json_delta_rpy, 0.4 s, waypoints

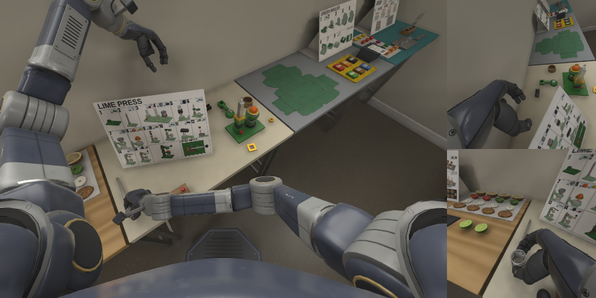R 233 350 45, -34 47 -82, 81 58 0, 30, tips 15 23 124, 23 69 125, 6 68 125, -10 41 58, -21 41 53. L 662 231 366, -15 -19 -97, -93 36 8, 42, tips 15 -19 124, 24 -75 125, 6 -75 125, -10 -41 66, -22 -39 60. Base. Head 0 58. Camera 103 3 700, 53 0 -85, 0 -100 0

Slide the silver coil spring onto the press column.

{"right": {"position": {"x": 43.7, "y": -32.2, "z": 41.8}, "rotation": {"roll": -0.5, "pitch": 0.0, "yaw": -0.6}, "grip": 0.16, "thumb": {"thumb_x": 1.3, "thumb_y": 15.0, "thumb_z": -3.0}, "index": {"index_x": -1.0, "index_y": -8.0, "index_z": -2.0}, "middle": {"middle_x": 0.0, "middle_y": -7.0, "middle_z": -2.0}, "ring": {"ring_x": -1.0, "ring_y": 1.0, "ring_z": -2.0}, "little": {"little_x": 0.1, "little_y": 0.4, "little_z": -1.3}}, "left": {"position": {"x": 0.1, "y": -0.2, "z": 0.1}, "grip": 0.43, "thumb": {"thumb_x": 0.1, "thumb_y": -0.1, "thumb_z": 0.0}, "index": {"index_x": -0.1, "index_y": 0.7, "index_z": 0.0}, "ring": {"ring_x": 0.0, "ring_y": 0.0, "ring_z": -0.2}, "little": {"little_x": 0.5, "little_y": 0.0, "little_z": -0.5}}, "base": {"forward": 0.1, "left": 0.0, "turn_left": 0.0}}
